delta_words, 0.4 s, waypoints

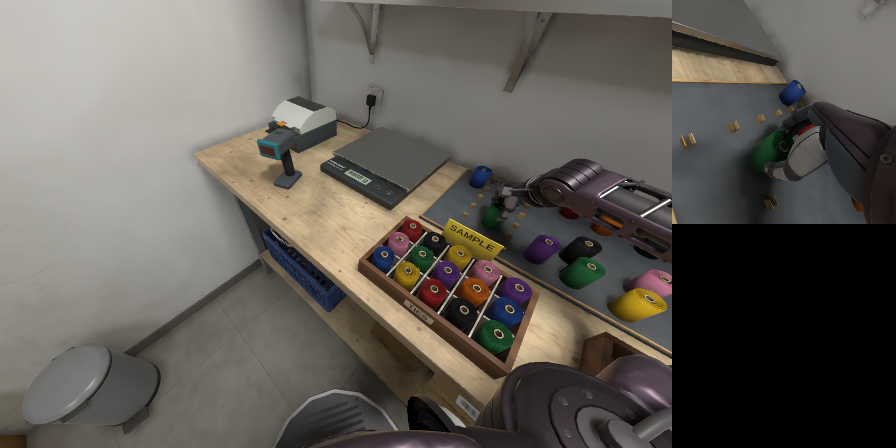R 417 398 418, 3 100 8, 28 -9 96, 40, tips 13 12 104, 20 65 105, 5 65 105, -8 34 52, -17 33 47. Base. Camera 458, 0 73 68, 100 0 0

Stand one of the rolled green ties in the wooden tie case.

R up 27 close 15t501515497i499492499m500493498r500500497l500500497 B500500500
